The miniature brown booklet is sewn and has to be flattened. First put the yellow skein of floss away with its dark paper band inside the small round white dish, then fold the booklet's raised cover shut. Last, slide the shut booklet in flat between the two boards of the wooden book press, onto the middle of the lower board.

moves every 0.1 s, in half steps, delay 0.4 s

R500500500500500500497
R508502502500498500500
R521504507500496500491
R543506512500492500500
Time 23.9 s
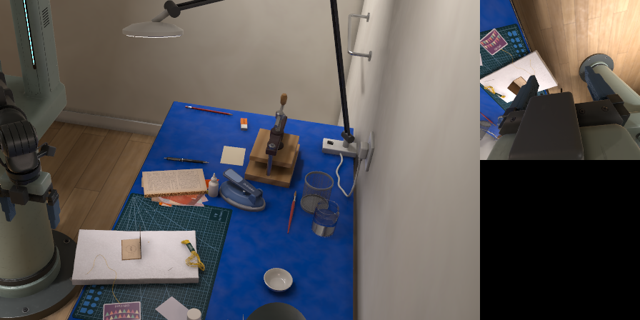C536 R401733493500600500401500515094e388681514

R562510516500488500488
R577512521500484500500
R588514526500482500492
R596516528500482500500
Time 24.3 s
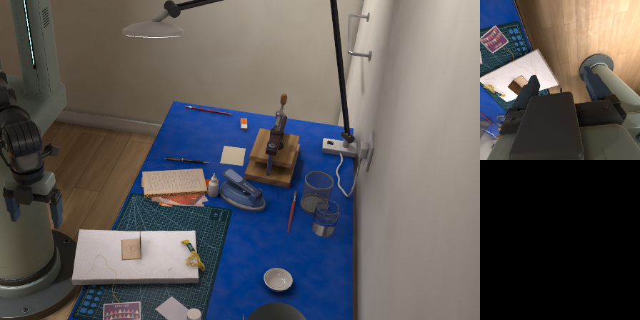C536 R404734494500600500401500513085e390682514

R598516528500482498491
R598514528500482498500
R594514527500482500492
R596516528500482500500
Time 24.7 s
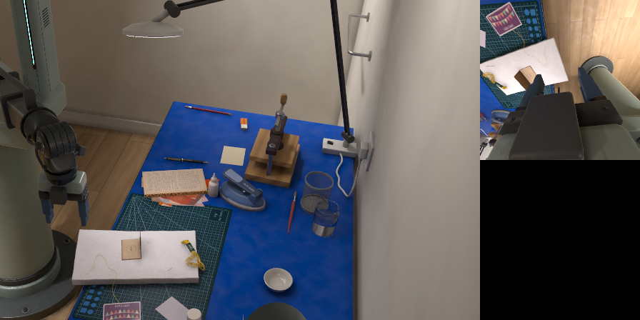C536 R421736499499600500400499501069e404684518

R596516528500482498492
R597516526500480498500
R595516525500480500495
R594516527500482500500
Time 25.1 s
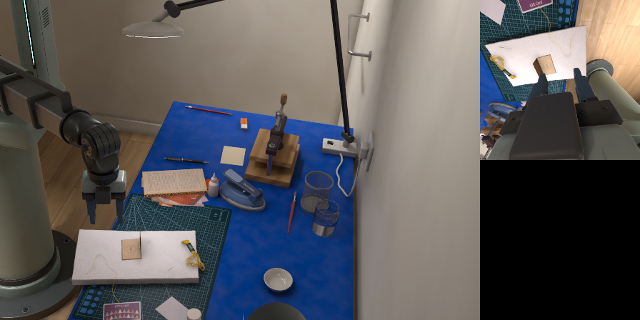C536 R442740505499600500401499487053e423686522

R594516527500482500494
R587522525500482498500
R581528522500482498496
R564536518500484500500
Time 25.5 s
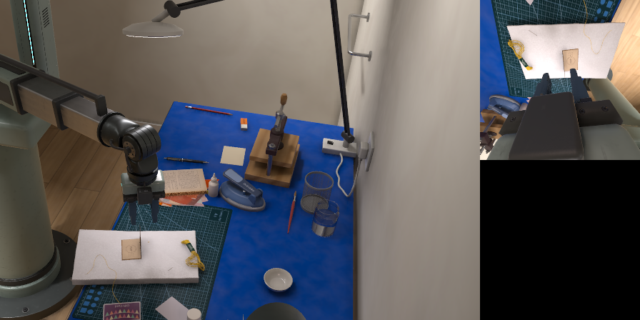C536 R463743511500600500404500473040e442689526

R546546512502486500500
R531546509500488500500
R518536504500492500500
R509520504
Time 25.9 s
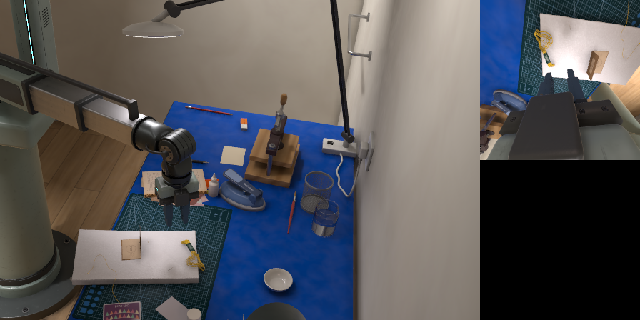C536 R480748516500600500408500461030e459693530

hold
hold
R500500500
R500510498
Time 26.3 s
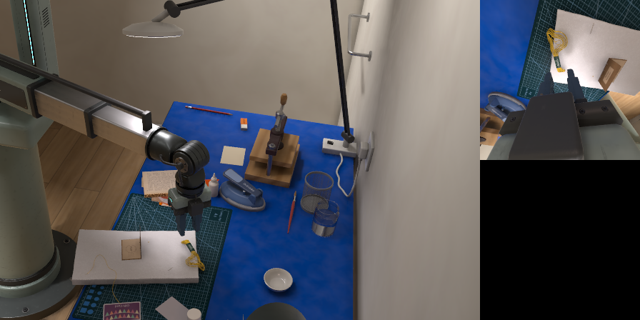C536 R487757518499600500412499453030e467701532

R503522497
R503534497500498498500
R503542497
R503538497
R503534497
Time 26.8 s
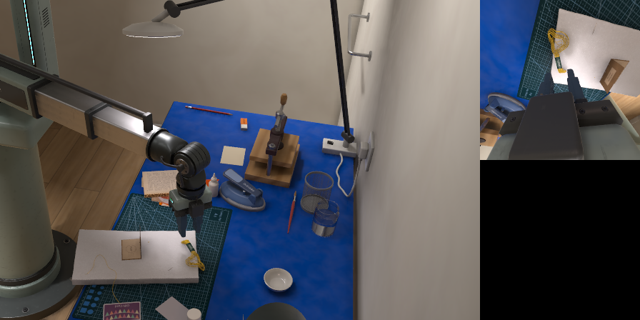C536 R488758518500600500412500453030e467703532

R500528498
R500522500
hold
hold
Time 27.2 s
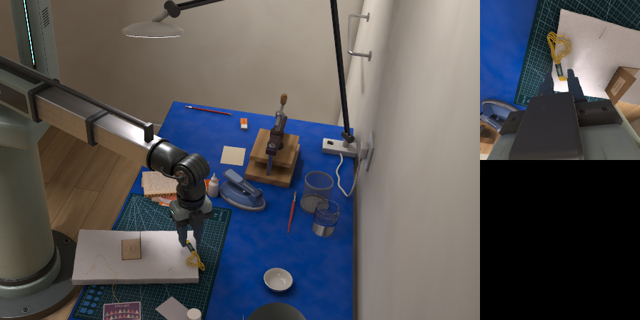C536 R488766517500600500412500453030e468710531

R500500500
hold
R500500500500500500497
hold
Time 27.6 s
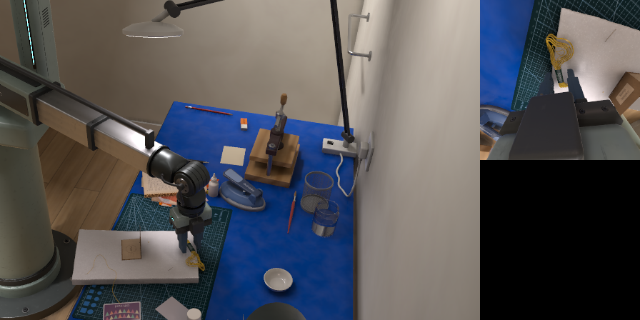C536 R489771517500600500412500453030e468714531

hold
R500500500500500500497
hold
R500500500500500500497
hold
R500500500500500500497
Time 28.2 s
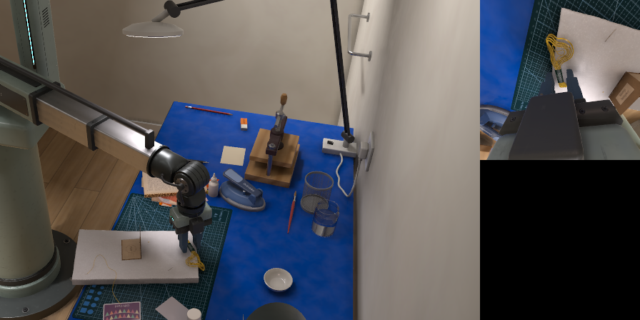C536 R489771517500600500412500453027e468714531

hold
R500500500500500500497
hold
R500500500500500500497
